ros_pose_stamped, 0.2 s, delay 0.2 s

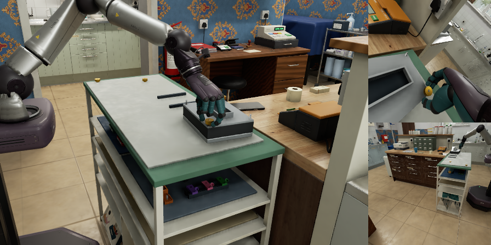R 593 -260 941, -1 2 -100, 51 -86 -2, 31, tips 15 24 124, 24 70 125, 6 70 125, -10 41 62, -22 40 56. Base. Camera 236 -1030 1294, 32 86 -40, 94 -34 2
pose: {position: {x: 0.5935, y: -0.2602, z: 0.9412}, orientation: {x: -0.965, y: -0.262, z: 0.003, w: 0.010}}
gripper: {position: 0.0311}
thumb: {thumb_x: 0.0151, thumb_y: 0.0241, thumb_z: 0.1240}
index: {index_x: 0.0237, index_y: 0.0702, index_z: 0.1252}
middle: {middle_x: 0.0062, middle_y: 0.0703, middle_z: 0.1254}
ring: {ring_x: -0.0103, ring_y: 0.0414, ring_z: 0.0625}
little: {little_x: -0.0217, little_y: 0.0402, little_z: 0.0562}
base: {forward: 0.0000, left: 0.0000, turn_left: 0.000}

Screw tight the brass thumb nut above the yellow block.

pose: {position: {x: 0.5929, y: -0.2619, z: 0.9426}, orientation: {x: -0.773, y: -0.635, z: -0.001, w: 0.002}}
thumb: {thumb_x: 0.0153, thumb_y: 0.0240, thumb_z: 0.1240}
index: {index_x: 0.0240, index_y: 0.0700, index_z: 0.1248}
middle: {middle_x: 0.0065, middle_y: 0.0706, middle_z: 0.1254}
ring: {ring_x: -0.0103, ring_y: 0.0413, ring_z: 0.0653}
little: {little_x: -0.0218, little_y: 0.0399, little_z: 0.0592}
base: {forward: -0.0001, left: -0.0001, turn_left: 0.000}
